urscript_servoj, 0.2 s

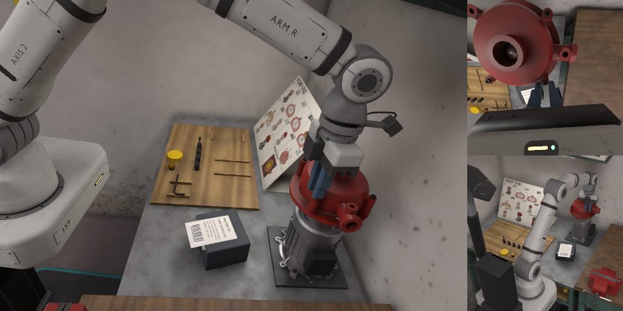R joints 1 35 79 0 66 -13, 675 -16 292, 0 0 -100, 21 -98 0, 14. Torso joints 476. Base. Camera 507 -429 637, 1 82 -58, 99 7 11
servoj([0.0238, 0.6155, 1.3732, -0.0045, 1.1554, -0.2343])
rq_move(223)
set_torso([0.476])
set_base([0.000, 0.000, 0.0000])

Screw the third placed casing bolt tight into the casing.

servoj([0.0267, 0.6173, 1.3709, -0.0052, 1.1552, -0.4462])
